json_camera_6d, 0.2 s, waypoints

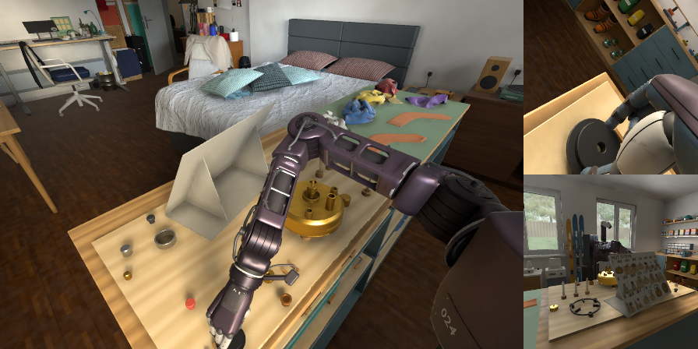R -60 313 490, -15 85 51, -46 40 -80, 27, tips 13 10 105, 13 62 105, 5 37 59, -8 34 53, -17 33 48. Base. Camera 573, -1 -82 -58
{"arm": {"position": [-0.060, 0.313, 0.490], "rotation": [0.876, 0.354, -0.329, -0.459, 0.396, -0.795], "gripper": 0.027, "thumb": [0.013, 0.010, 0.105], "index": [0.013, 0.062, 0.105], "middle": [0.005, 0.037, 0.059], "ring": [-0.008, 0.034, 0.053], "little": [-0.017, 0.033, 0.048]}, "base": [0.000, 0.000, 0.000]}

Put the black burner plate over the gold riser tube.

{"arm": {"position": [-0.067, 0.278, 0.492], "rotation": [0.863, 0.364, -0.349, -0.483, 0.394, -0.782], "gripper": 0.012, "thumb": [0.014, 0.022, 0.104], "index": [0.014, 0.048, 0.102], "middle": [0.005, 0.036, 0.056], "ring": [-0.008, 0.034, 0.051], "little": [-0.017, 0.033, 0.046]}, "base": [0.000, 0.000, 0.000]}
